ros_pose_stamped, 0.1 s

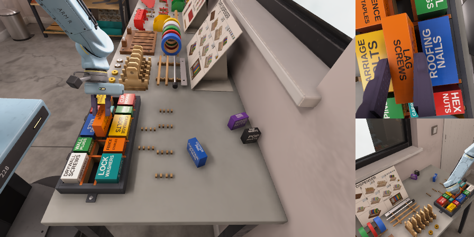R 415 106 104, 0 -62 -79, -100 0 0, 26. Base. Camera 631 -298 510, 5 69 -73, 100 -2 6
pose: {position: {x: 0.4148, y: 0.1059, z: 0.1037}, orientation: {x: 0.667, y: -0.669, z: 0.230, w: 0.231}}
gripper: {position: 0.0260}
base: {forward: 0.0000, left: 0.0000, turn_left: 0.000}

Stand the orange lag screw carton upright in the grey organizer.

pose: {position: {x: 0.4147, y: 0.1062, z: 0.1004}, orientation: {x: 0.668, y: -0.669, z: 0.231, w: 0.231}}
gripper: {position: 0.0122}
base: {forward: 0.0001, left: 0.0000, turn_left: 0.000}
